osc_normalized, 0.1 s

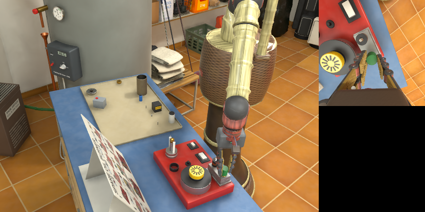R 289 699 119, -1 -1 -100, -99 11 1, 25. Base. Camera 685 1513 997, -14 -81 -57, -99 15 2

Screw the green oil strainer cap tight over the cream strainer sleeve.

[0.000, 0.000, 0.000, 0.000, 0.000, 0.000, 0.75, 0.000, 0.000, 0.000]
